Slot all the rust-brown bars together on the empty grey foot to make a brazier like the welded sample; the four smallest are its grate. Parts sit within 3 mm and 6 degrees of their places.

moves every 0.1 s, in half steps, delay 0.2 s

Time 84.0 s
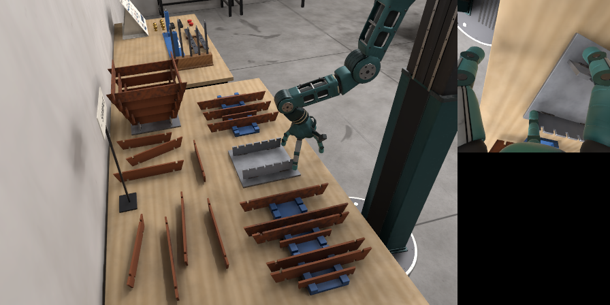C538 R557701505500600500401500484148t500416653i573542653m427542653e599617508

hold
R499496496501512504500t500506500i495497500m505497500
R501490490499530508500t500512500i490494500m510494500
R504484483497550510500t500511500i490494500m510494500
R503478477497566510500t500509500i491495500m509495500
R505472477497576506500t500506500i491495500m509495500
R505468479498582500500t500505500i491495500m509495500
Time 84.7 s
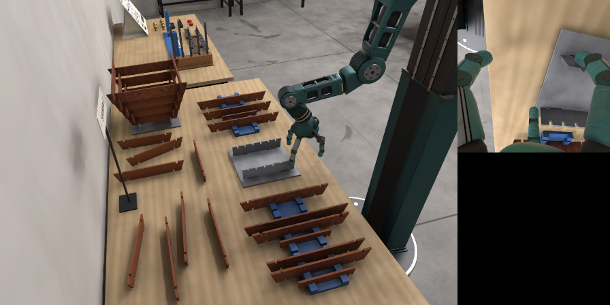C538 R557699503494600500401494513128t500427653i562536653m438536653e604618509

R492466487499586496500t500505500i490494500m509495500
R479466491497586494500t500507500i490494500m509495500
R461468497499586496500t500508500i490494500m509495500
R446470502502584500500t500508500i490494500m510494500
R432472507502582502500t500507500i490494500m510494500
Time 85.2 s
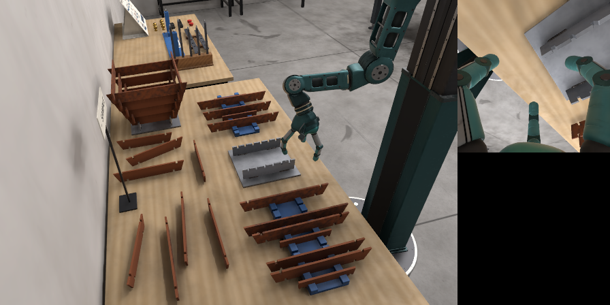C538 R555690498497600504439495579102t500437653i550529653m450529653e610619510

R423472515502580502500t500508500i490494500m510494500
R416472524502578502500t500508500i490494500m510494500
R413474530502576502500t500508500i489494500m511494500
R410476535504574499500t500511500i489494500m511494500
R411478539504570499500t500512500i489494500m511493500
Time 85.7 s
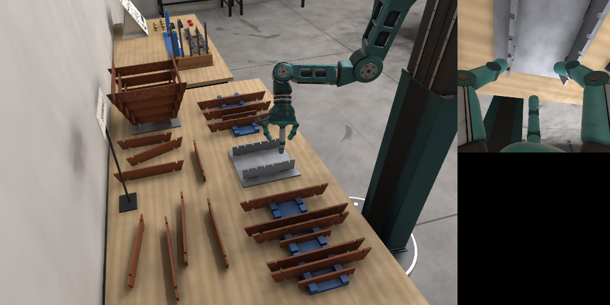C538 R534682502501600507511493599071t500450653i535520653m465520653e602618511

R416482538502564500500t500513500i489494500m511493500
R426488537502554500500t500513500i489494500m511493500
R444498530502540502500t500513499i495497499m506497499
R461510522502528502500t500513499i495497499m505497499
R480512513502516500500t500507499i498499499m502499499
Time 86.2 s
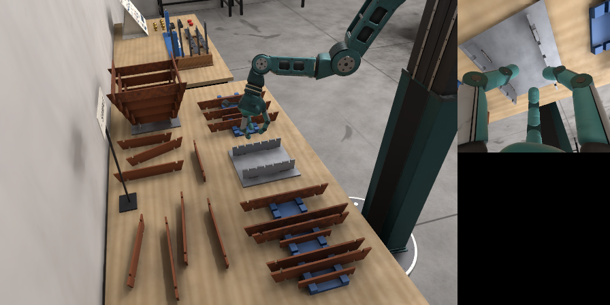C538 R512677512507599507565490575034t500468653i519511653m481511653e586612514

R493504505t500505497i489494495m511494495
Rt500501500i498499500m501499500
R500500500500500502500t500502501i500500501
R500500500t500501502
Rt500503501
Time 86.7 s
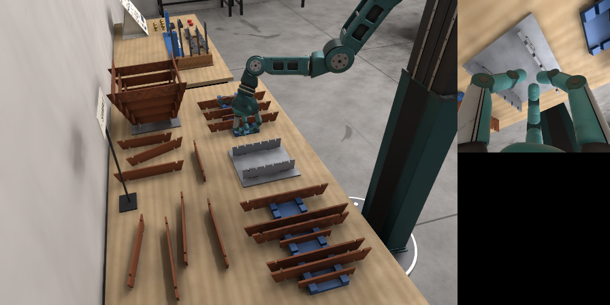C538 R508679514508599507573489568017t500479651i513507651m488507651e581610515

Rt500506497i492495496m508495496 B501500502
Rt500513493i483490490m517490490 B502500509
Rt500500501i502501501m498501501 B503500519
B505500529
R499500496t500494504 B507500537
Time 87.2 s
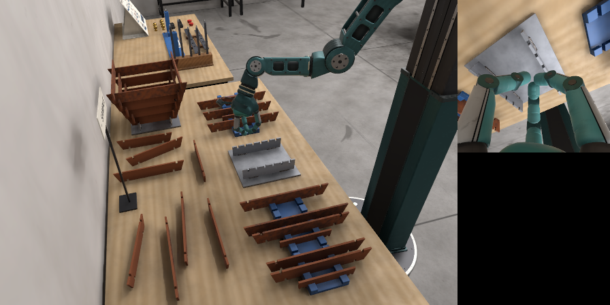C538 R507679512507599507571490569001t500488648i506504648m494504648e581610514

B509500545
B510500552
B512501559
B513501565
B514501569
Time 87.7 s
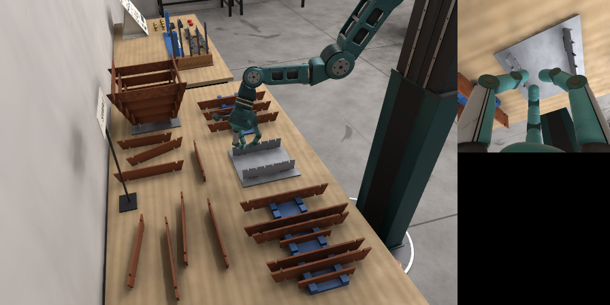C538 R505679489506599508559490580019t500482652i515509652m485509652e577610504

B514501573
R502500498 B515501577
B516501579
B516501581
B516501581
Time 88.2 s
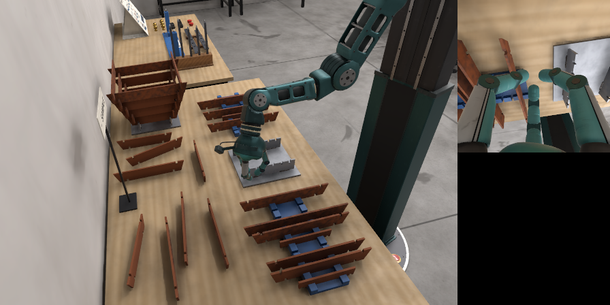C538 R509679451504599510535490593019t500482652i515509652m485509652e575610486

B515501580
B515501577
B515501574
B514501570
B512501564
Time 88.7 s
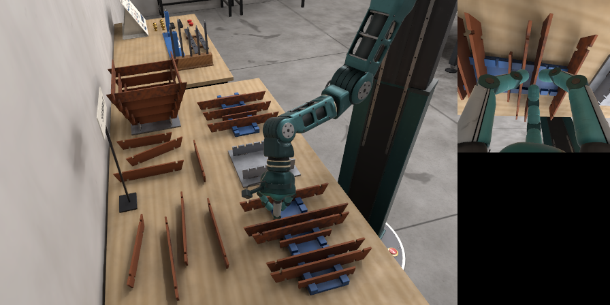C538 R526679412501599510505490599019t500482652i515509652m485509652e578610465

B511501558
B510501551
R498500502 B509501544
B507501536
B506501527
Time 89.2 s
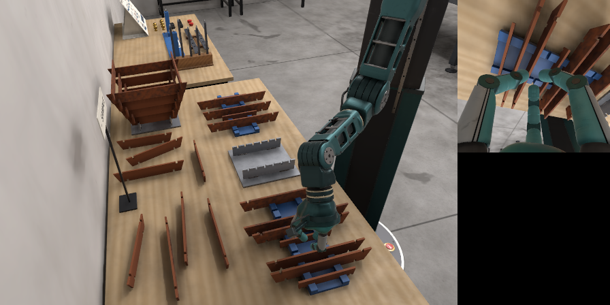C538 R545679388498599510483489598019t500482652i515509652m485509652e584610451

B504500518
R498498502 B502500509
hold
hold
hold
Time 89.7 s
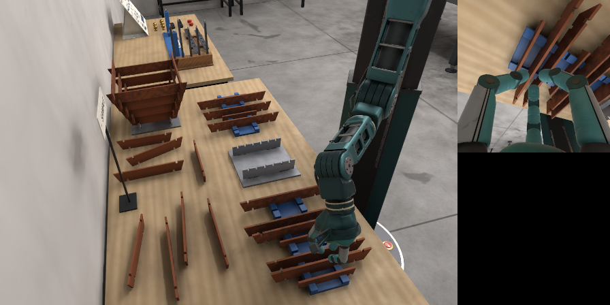C538 R553679380497599510475490596019t500482652i515509652m485509652e588610445

hold
hold
R505528495
R511554492500498500500
R509558493
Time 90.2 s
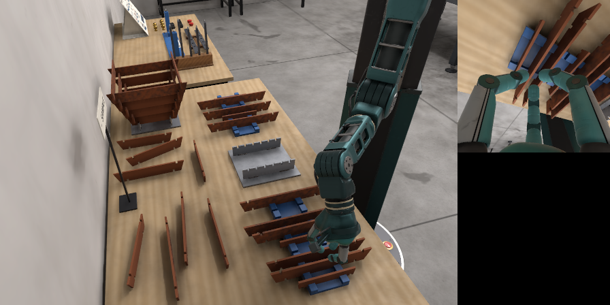C538 R553680380497599510475490596019t500482652i515509652m485509652e587610445

R505548493
R503528495
R502508500
hold
hold
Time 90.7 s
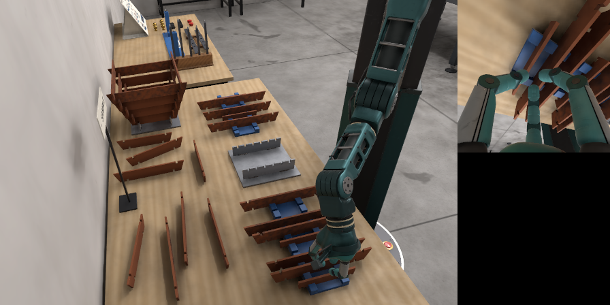C538 R555692379497599510474489596019t500482652i515509652m485509652e586608441

R500500500
R500504500
R498514498
R495524497
R495532497
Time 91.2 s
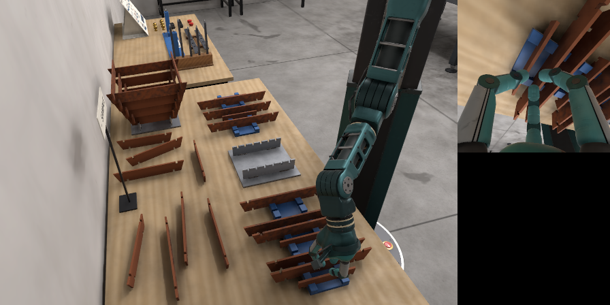C538 R555692379497599510474490596019t500482652i515509652m485509652e586608441

R498536498
R500530498
R500520500t500503500i498499500m502499500
R500512500t500505500i496498500m504498500
R500506502t500505500i496497500m504497500
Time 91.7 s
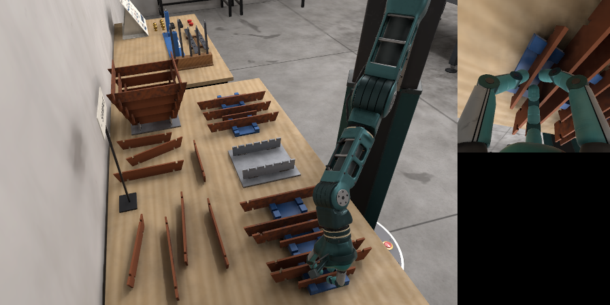C538 R554701379498599510474489596019t500483652i515509652m485509652e581603434

Rt500503500i495497500m504497500
R500502502t500499500i495497500m505497500
Ri495497500m505497500
Ri494497499m505497499
Ri494497499m506497499
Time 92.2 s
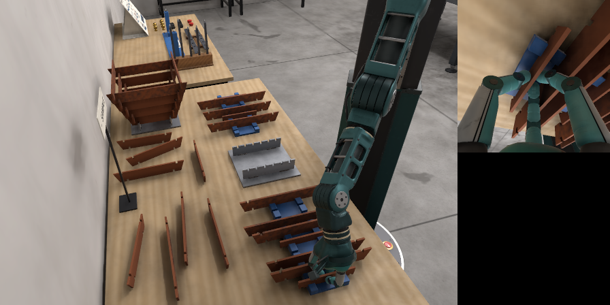C538 R554702379497599510474490596009t500485653i510506653m490506653e580601432

Rt500512495i488493492m512493492
Rt500521489i477487482m523487482
Rt500528483i470483472m530483472
hold
Rm529483474
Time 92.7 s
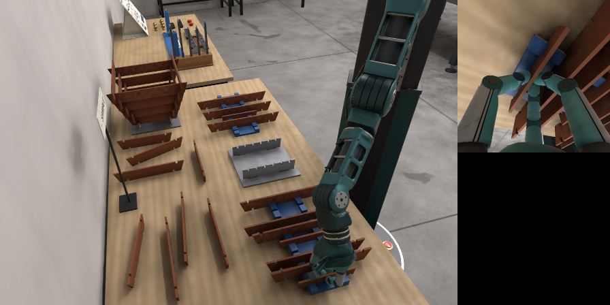C538 R554702379497599510474490596001t500486653i506503652m494503652e580601432

R500496500i471483474
R500484500
R500468500
R499452506500502500500
R498438514500504500500
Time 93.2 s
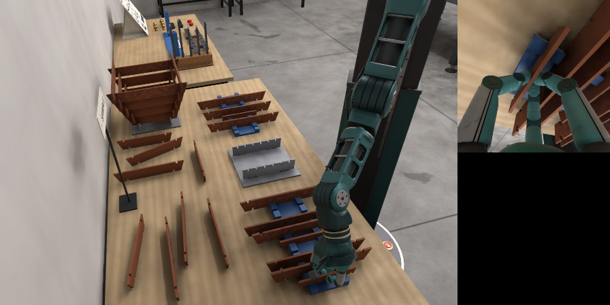C538 R554700379498599510474490596000t500487652i505503651m495503651e581603434

R493436537500512500500
R488444570498526500500
R485456597498536500500
R483470609498538498500
R480480616498540500500
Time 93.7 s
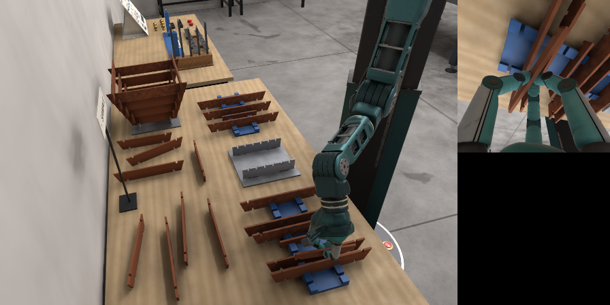C538 R552685390499600509488491599000t500487652i505503651m495503651e590613451

R480488618498542500500
R482492616498542500500
R482494616498542502500
R480496616498542502500
R480498618498542502500
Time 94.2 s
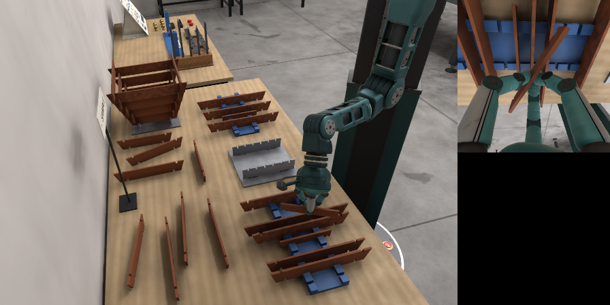C538 R547680425502600505530494595000t500487652i505503651m495503651e607619474

R480500618498542502500
R480500616498542502500
R480500618499542504500
R480502618501542504500
R480504618501542504500
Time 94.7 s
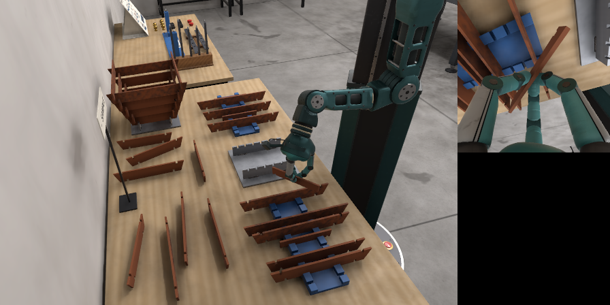C538 R542680457502600501565498576000t500487652i505503651m495503651e618619477

R478504618501542504500
R478506620501542504500
R480508618501540504500
R481510610501538504500
R483512595502534502500
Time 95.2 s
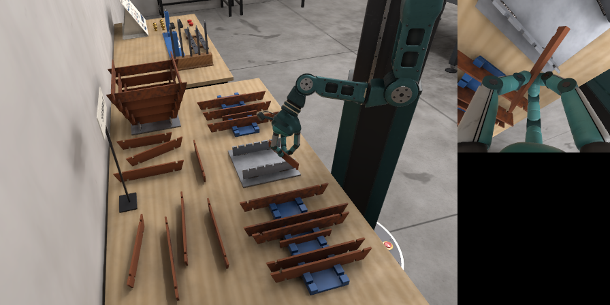C538 R537682488499600498589501545000t500487652i505503651m495503651e615619474

R488518572502526502500
R490526546502516502500
R495524523502508502500
R497512508
R498502502
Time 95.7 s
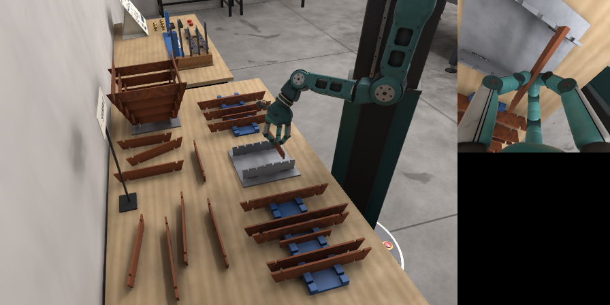C538 R534687505498600499597502526000t500487652i505503651m495503651e609619476

hold
hold
R500512502
R501522504
R499518504
R498510502500498500500
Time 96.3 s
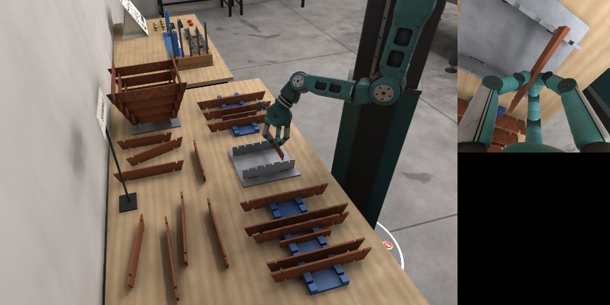C538 R534689506498600499597502525000t500487652i505503651m495503651e608619477

R500510500
R500510500500500500500
R500512500
R502512500
R500514500
